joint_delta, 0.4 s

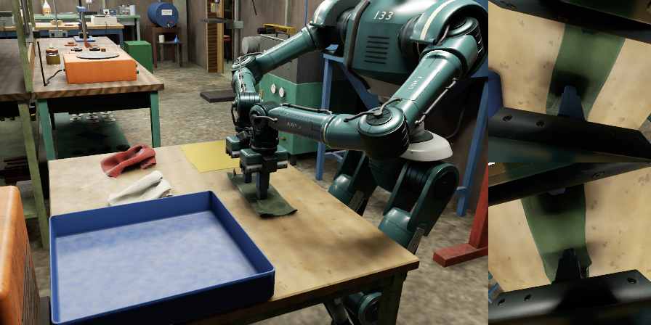R joints 59 24 -84 95 62 -87 -20, 417 -61 27, 0 0 -100, 100 1 0, 0. L joints 59 21 -83 93 61 -87 -20, 422 45 26, 1 0 -100, -100 1 -1, 0. Torso joints 435. Base. Camera 873 958 518, -37 -85 -37, -92 40 2

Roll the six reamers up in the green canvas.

R491509495530493495522500 L489510495537489494531501 B500500500
